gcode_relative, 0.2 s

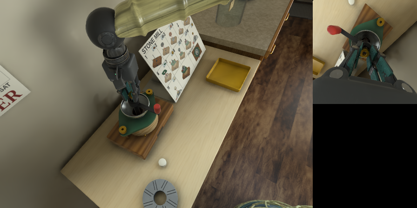R 843 -26 241, 0 0 -100, 91 41 0, 23. Camera 526 183 675, 41 -41 -82, -80 -58 -12

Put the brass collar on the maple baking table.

G91 G1 X-21.1 Y-16.3 Z12.9 A0.0 B0.0 C-3.5 S13.3
